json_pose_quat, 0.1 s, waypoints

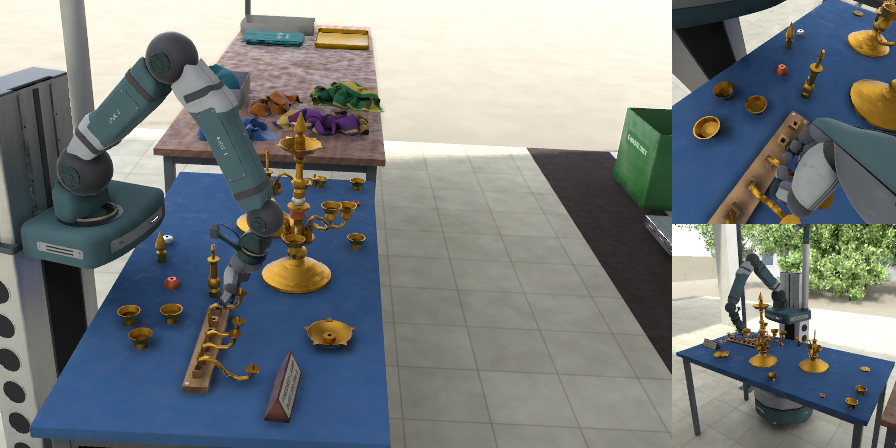R 388 -34 87, -14 -59 -80, -38 78 -51, 0, tips 18 37 106, 19 54 108, 6 44 64. Base. Camera 1007 -1254 931, -26 87 -42, 95 31 4
{"arm": {"position": [0.388, -0.034, 0.087], "rotation": [0.127, 0.162, -0.934, 0.293], "gripper": 0.000, "thumb": [0.018, 0.037, 0.106], "index": [0.019, 0.054, 0.108], "middle": [0.006, 0.044, 0.064]}, "base": [0.000, 0.000, 0.000]}

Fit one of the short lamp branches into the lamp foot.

{"arm": {"position": [0.388, -0.034, 0.089], "rotation": [0.129, 0.163, -0.932, 0.295], "thumb": [0.020, 0.051, 0.097], "index": [0.022, 0.040, 0.098], "middle": [0.006, 0.045, 0.063]}}
